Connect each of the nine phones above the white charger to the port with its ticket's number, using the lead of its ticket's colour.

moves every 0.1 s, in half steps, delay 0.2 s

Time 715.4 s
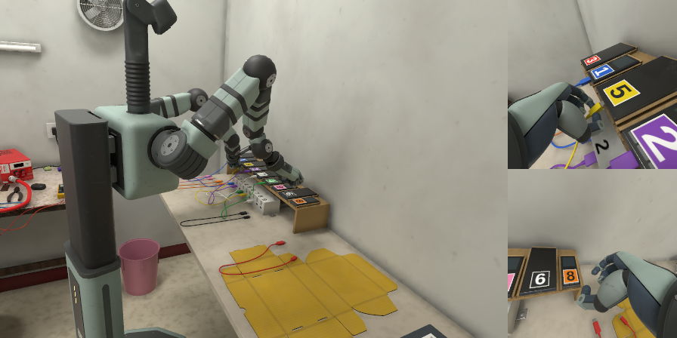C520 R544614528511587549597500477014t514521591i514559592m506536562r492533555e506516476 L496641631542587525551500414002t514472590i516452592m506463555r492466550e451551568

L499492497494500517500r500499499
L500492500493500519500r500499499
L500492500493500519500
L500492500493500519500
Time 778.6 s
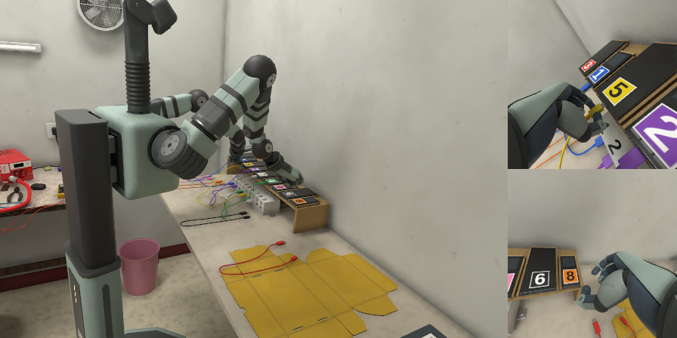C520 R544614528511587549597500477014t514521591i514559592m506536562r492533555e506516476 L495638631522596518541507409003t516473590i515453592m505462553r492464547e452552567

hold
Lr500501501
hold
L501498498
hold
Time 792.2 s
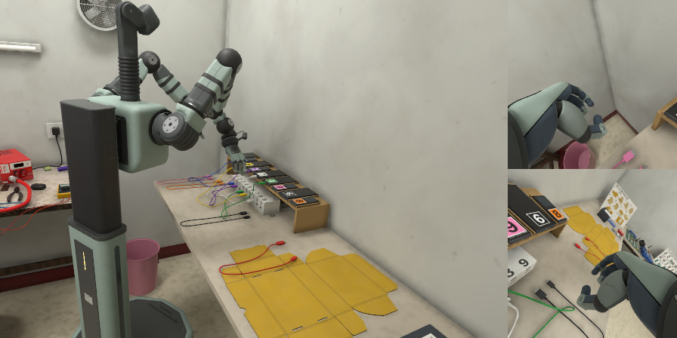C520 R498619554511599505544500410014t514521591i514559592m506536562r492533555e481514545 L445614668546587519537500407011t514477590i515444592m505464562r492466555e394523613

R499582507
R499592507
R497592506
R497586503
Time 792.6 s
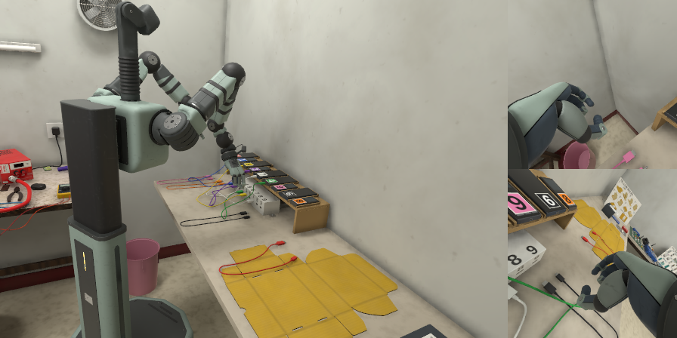C520 R498633556511599505543500410014t514521591i514559592m506536562r492533555e485525556 L445615668546587519537500407011t514477590i515444592m505464562r492466555e394523613

R499574499
R500562497
R499546499
R499532499
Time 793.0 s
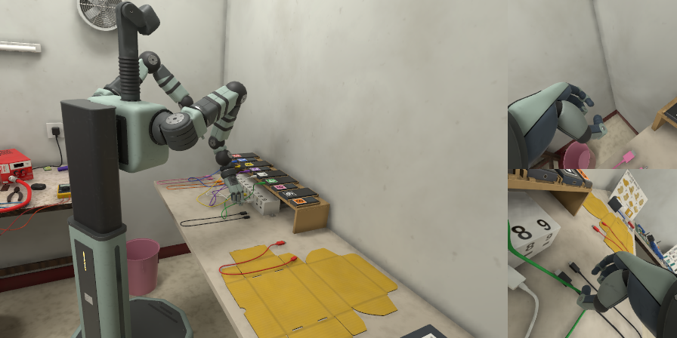C520 R498654557511599505544500410014t514521591i514559592m506536562r492533555e487542566 L445615668546587519537500407011t514477590i515444592m505464562r492466555e394522613

R499516499
hold
hold
hold
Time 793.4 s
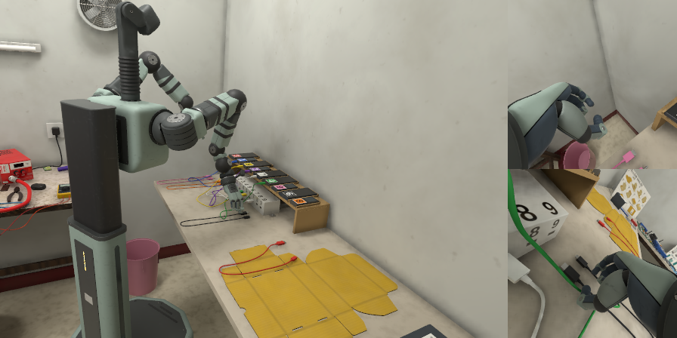C520 R498661557511599505544500410014t514521591i514559592m506536562r492533555e488550569 L445615668546587519537500407011t514477590i515444592m505464562r492466555e394522613

hold
R504500501500504500500
R512504505500506500500
R515512508500506500500
R516516509500506500500
R510516504
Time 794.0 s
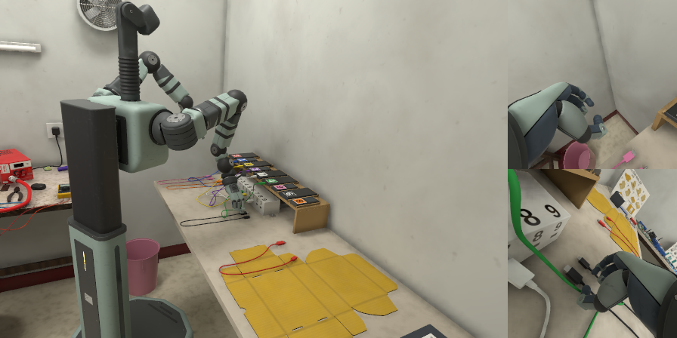C520 R500661558511599505541500409014t514521591i514559592m506536562r492533555e488550569 L445615668546587519537500407011t514477590i515444592m505464562r492466555e394522613

R501512501
R496508502
R496504504
R495502506
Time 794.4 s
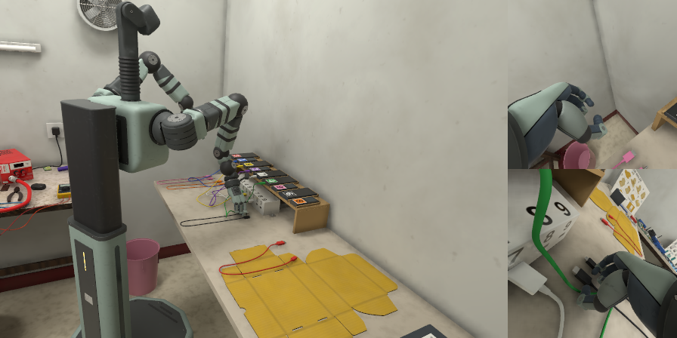C520 R502664559511599504539500408014t514521591i514559592m506536562r492533555e489553569 L445615668546587519537500407011t514477590i515444592m505464562r492466555e394522613

R495504506
R496506504i500499500
R497506503
hold
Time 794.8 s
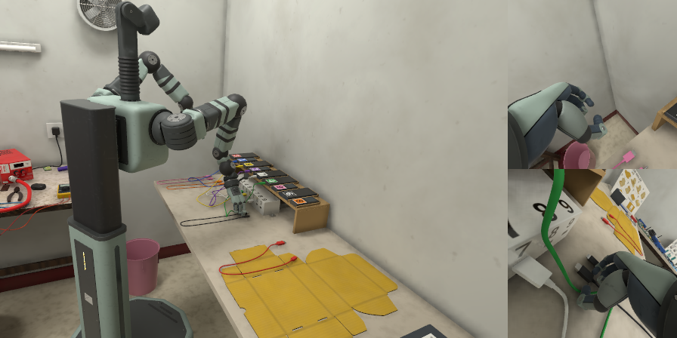C520 R501665561511599504539500408014t514521591i514559592m506536562r492533555e488554570 L445614668546587519537500407011t514477590i515444592m505464562r492466555e394522613

hold
Rt500500501i500498500
R500504497t501504501i501495500
hold
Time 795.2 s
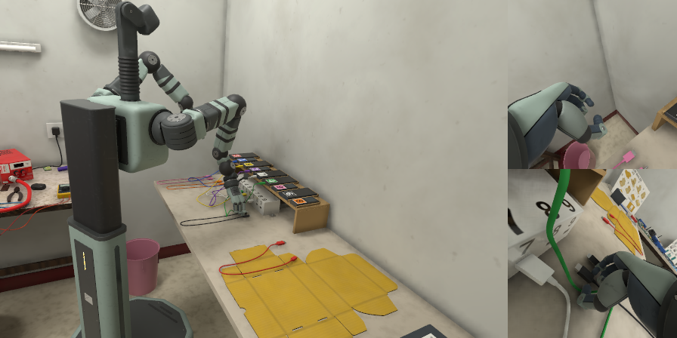C520 R501666561511599504539500408012t514522590i514557591m506536562r492533555e488555570 L445615668546587519537500407011t514477590i515444592m505464562r492466555e394523613

R500504497i501495500
Rt500498500i500495500
Ri500495500
Ri500495500
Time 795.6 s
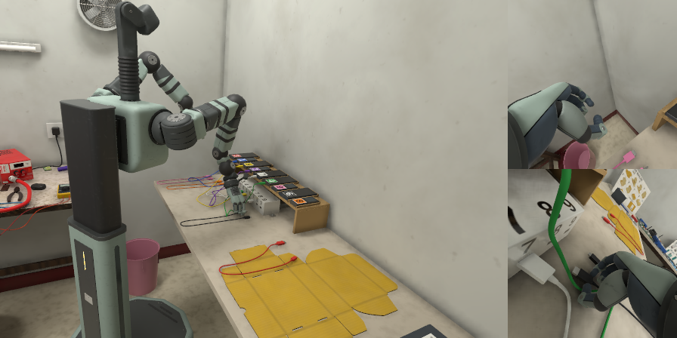C520 R500666562511599505539500408008t514524590i515553592m506536562r492533555e488555570 L445615668546587519537500407011t514477590i515444592m505464562r492466555e394523613

Rt500501500i500499499
Rt501504500i501497498m500500499r500501498
Rt501506500i501496498m500500497r500500497
Ri501496498
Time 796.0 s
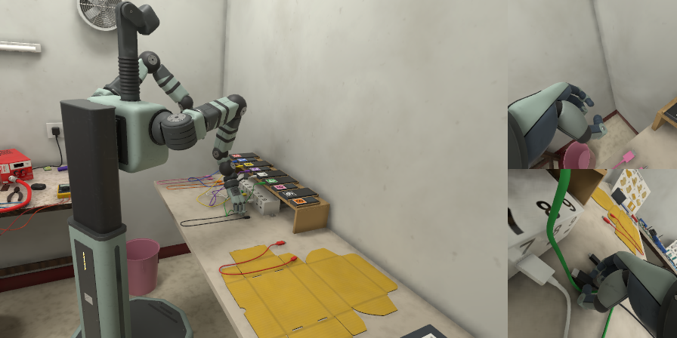C520 R501666561511599505539500408007t514522589i515549592m506536562r492533555e488555570 L445615668546587519537500407011t514477590i515444592m505464562r492466555e394523613

Rt501504499i501495498m500500497r500500498
Rt501505499m500500497r500500498
Rr500500498
hold
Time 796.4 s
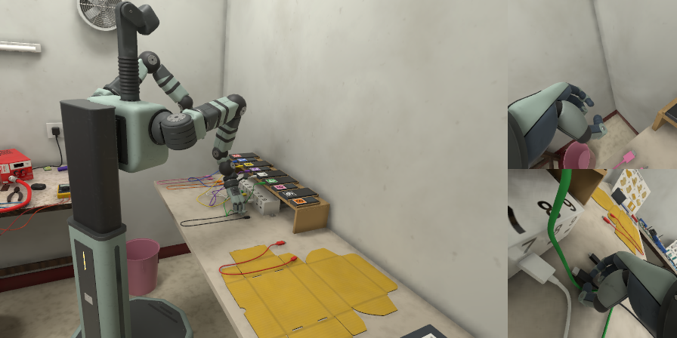C520 R500666562511599505539500408005t515525590i516549592m506536558r492534552e488555570 L445615668546587519537500407011t514477590i515444592m505464562r492466555e394523613

Ri500494497m500500497r500500498
hold
hold
R500488494t501507497i502491495m500501499r500501498
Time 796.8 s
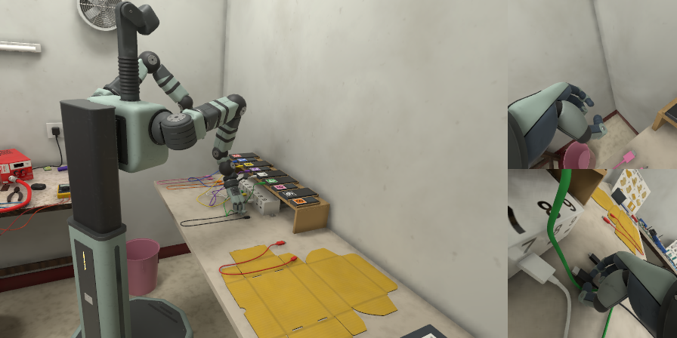C520 R500666562511599505539500408005t515525590i515549592m506536555r492534550e488555570 L445615668546587519537500407011t514477590i515444592m505464562r492466555e394523613

R500468492500502500500t501509496i502489494m500501499
R495444493t500510496
R489426498500504500500m500501499r500501499
R479416511500504500500
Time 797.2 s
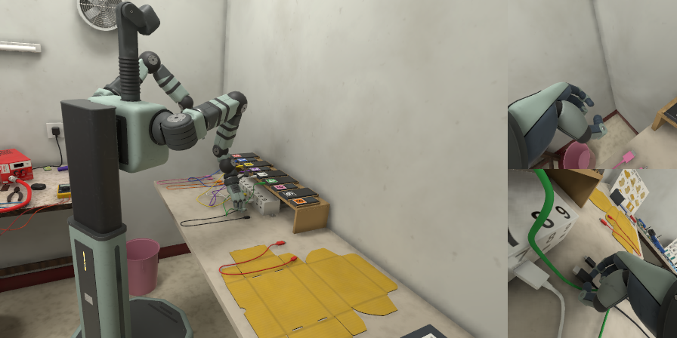C520 R501661561511599505538500408005t515525590i515549592m506537554r492535548e488551569 L445615668546587519537500407011t514477590i515444592m505464562r492466555e394523613

R472420528500504500500
R469456556500504500500
R473500578500504500500
R491538570
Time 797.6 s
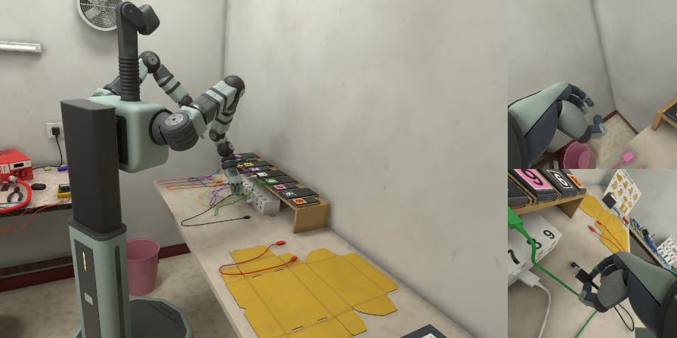C520 R496644565511599505536501407006t515525590i515549592m506538553r492535547e485537565 L445614668546587519537500407011t514477590i515444592m505464562r492466555e394522613

R510560546500502500500
R523558526
R529546515503500500500
R525530509
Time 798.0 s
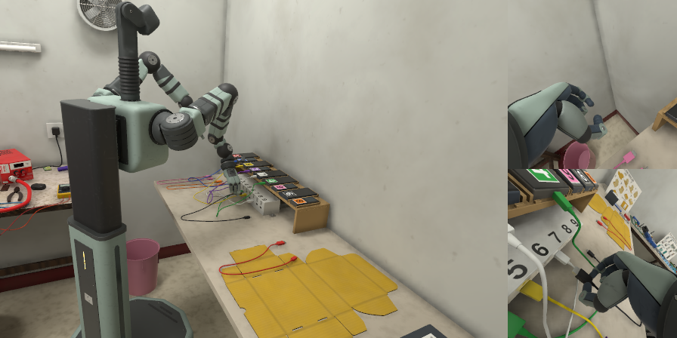C520 R495652578511599504534500406006t515525590i515549592m506538553r492535547e479545572 L445615668546587519537500407011t514477590i515444592m505464562r492466555e394523613

R517518505
R509508502
hold
hold
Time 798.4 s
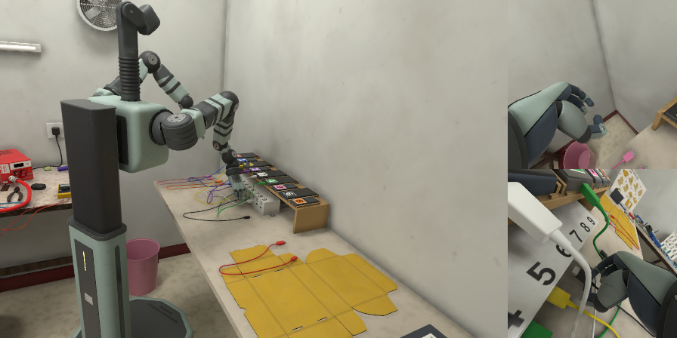C520 R500660581511599505534501406006t515525590i515549592m506538553r492535547e480552574 L445614668546587519537500407011t514477590i515444592m505464562r492466555e394522613

hold
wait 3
R500500503500498497500
R502500507498494496500
R503500511498494496500
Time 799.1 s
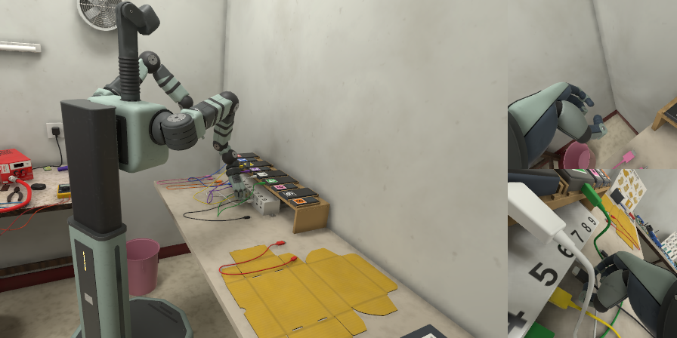C520 R501660581511599505534501406006t514525590i515549592m506538553r492535547e480553574 L445615668546587519537500407011t514477590i515444592m505464562r492466555e394522613

R505498510498494496500
R502498504
hold
hold
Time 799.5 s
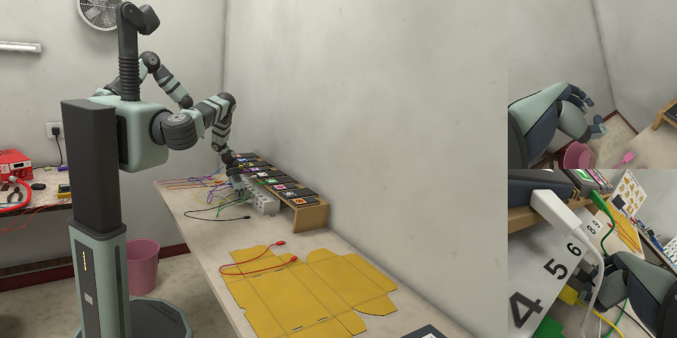C520 R501660583514599505538499408006t514525590i515549592m506538553r492535547e477554576 L445615668546587519537500407011t514477590i515444592m505464562r492466555e394522613

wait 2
R501500499494500500500
R504500498489500501500
R503500500492500500500
hold
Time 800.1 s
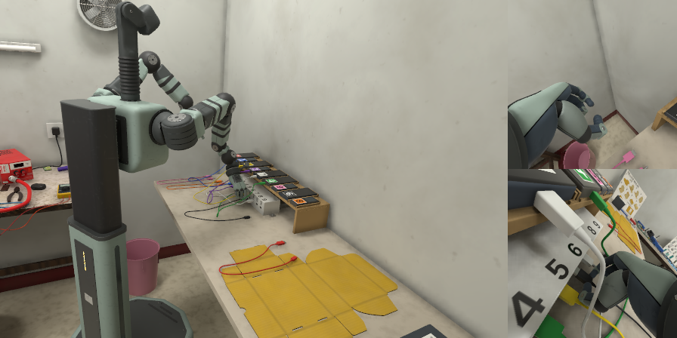C520 R502660583514599503538497408006t514525590i515549592m506538553r492535547e476555577 L445615668546587519537500407011t514477590i515444592m505464562r492466555e394522613

R503498500
R504498501
R504498501
hold
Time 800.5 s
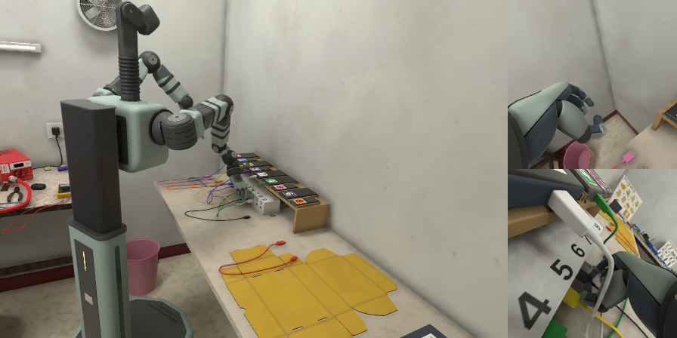C520 R502660583513599499538494408005t514525590i515550592m506538553r492535547e475557577 L445615668546587519537500407011t514477590i515444592m505464562r492466555e394522613

R504500501500500500500
hold
hold
hold
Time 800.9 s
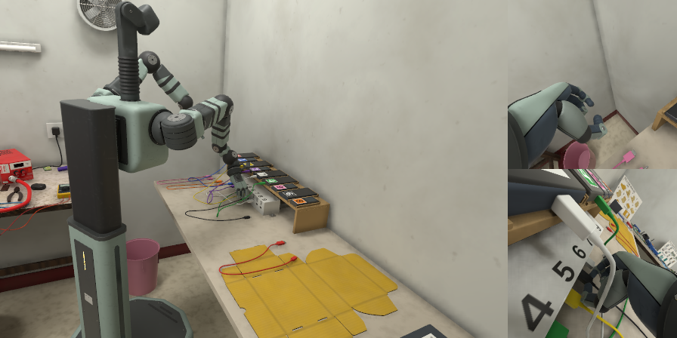C520 R503660584513599499538494408005t513526590i515550593m506538553r492535547e475557578 L445614668546587519537500407011t514477590i515444592m505464562r492466555e394522613

hold
R500498500t504511495i503487492r500501500
R500496500t504513494i503485491
hold
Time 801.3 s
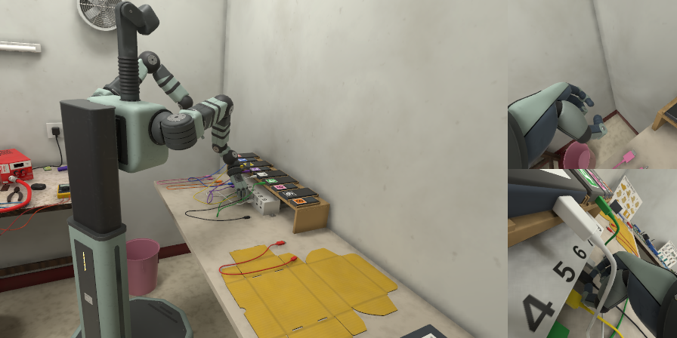C520 R503660584513599499539494408005t512526590i515550593m506538553r492536547e475557578 L445615668546587519537500407011t514477590i515444592m505464562r492466555e394523613

R501496501
R504496501
hold
R506498503
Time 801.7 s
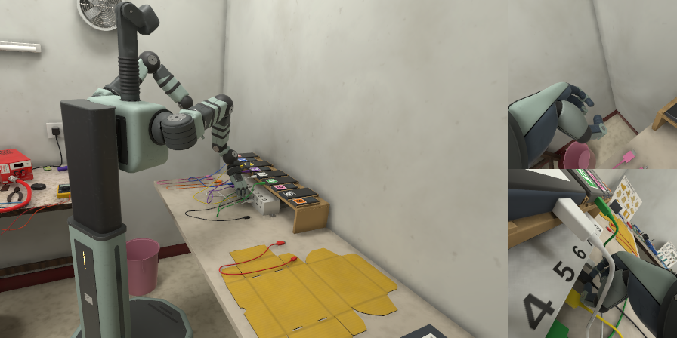C520 R503660584513599499539494408005t513525590i515549593m506538553r492536547e475556578 L445615668546587519537500407011t514477590i515444592m505464562r492466555e394523613

hold
R506498503
hold
hold
R507500501497500497500t504517491i504482488
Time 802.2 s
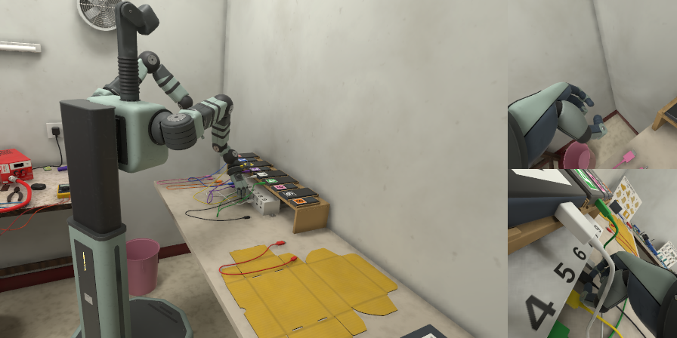C520 R503659584513599499538494408005t513526590i515549593m506538553r492536547e475556578 L445614668546587519537500407011t514477590i515444592m505464562r492466555e394523613

R509500502491500495500i504482487
R507500504491500495500t505518491i504481487
R507502504496500496500t504518490
R509502502503502500500
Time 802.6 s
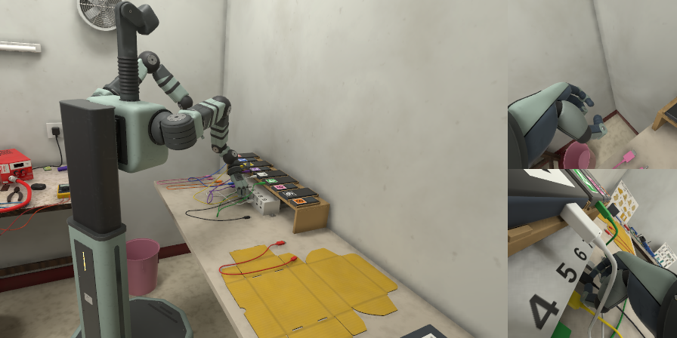C520 R503659584515599495538489408005t512526590i515550593m506538553r492536547e473558579 L445614668546587519537500407011t514477590i515444592m505464562r492466555e394523613

R509504502507504504500
R509504502507506504500
R509502502506506503500
R510502504503504500500
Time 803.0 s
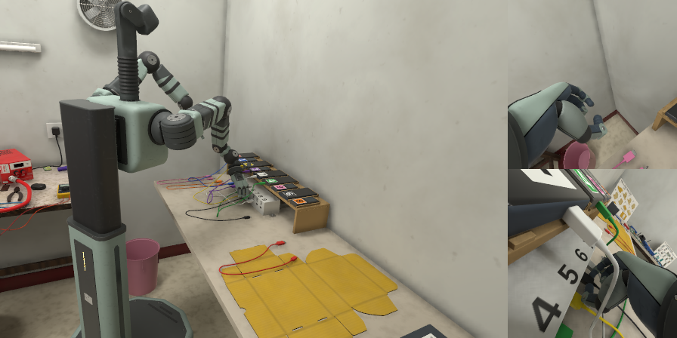C520 R504659585513599497537492407005t511526590i515550593m506538553r492536547e473558578 L445614668546587519537500407011t514477590i515444592m505464562r492466555e394523613

R510502504497502497500
hold
hold
hold
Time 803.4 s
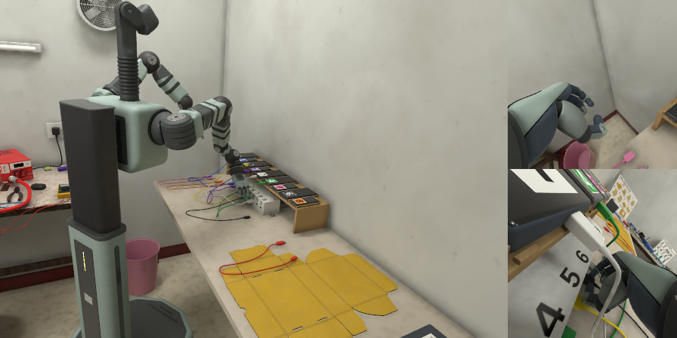C520 R504659585513599497535492406004t510527590i515550593m506538553r492536547e474559578 L445614668546587519537500407011t514477590i515444592m505464562r492466555e394523613

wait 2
R506502500
R504500498
R501498499
R500498497i504480486
Rt505513494i503485490m500499502r500499501
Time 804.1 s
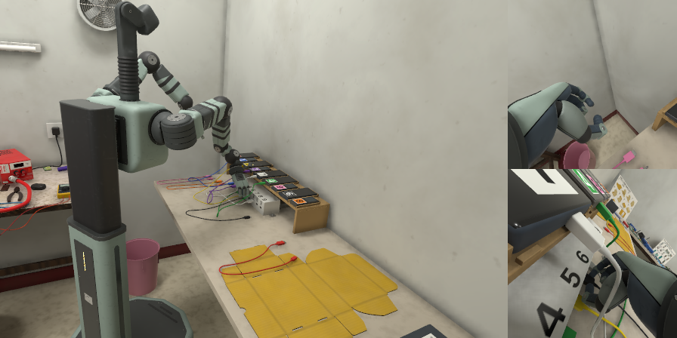C520 R504659585514599497535492407004t510527590i515550593m506538553r492536547e474558578 L445615668546587519537500407011t514477590i515444592m505464562r492466555e394523613

Rt504504499i501497496m500500505r500499504
Rt503497501i499505498m500499508r500497506
Rt503496501i499507498m500499507r500498506
Rt503495501i499507499m500500505r500499504
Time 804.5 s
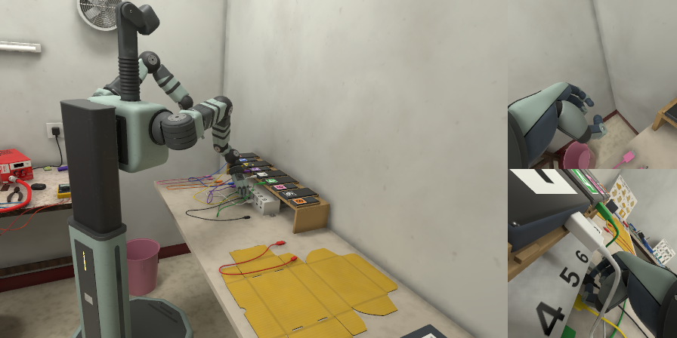C520 R504659585514599496535492407005t512526590i515550593m506537556r492535550e474558578 L445615668546587519537500407011t514477590i515444592m505464562r492466555e394523613

Rt503496500i500504500m500500502r500500503
Ri500501500
Ri500499500
hold
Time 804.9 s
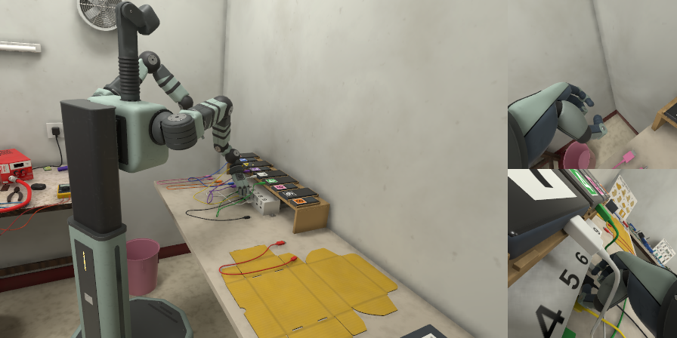C520 R504659585514599497534492406012t515522590i514557591m506537562r492534555e474558578 L445614668546587519537500407011t514477590i515444592m505464562r492466555e394522613

R499502499500500497500
R496502496505496491500
R491502495512492484500t500499501
R488502495515492481500
R487502494515492481500
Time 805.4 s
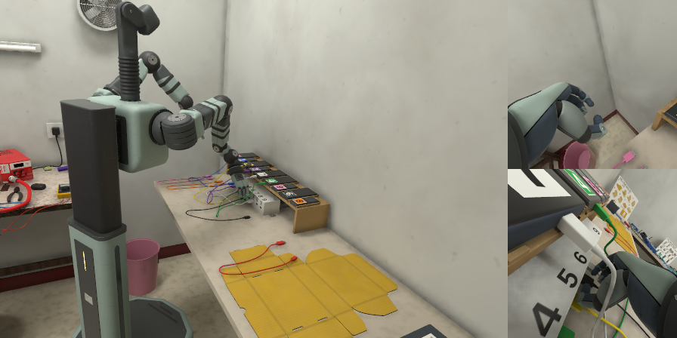C520 R504659585518598500536493407012t516522590i514556591m506537562r492534556e474557578 L445615668546587519537500407011t514477590i515444592m505464562r492466555e394522613

R488502495515490481500t498499500
R488502495513490479500
R488500495513492479500t499501500
R490502496515492481500
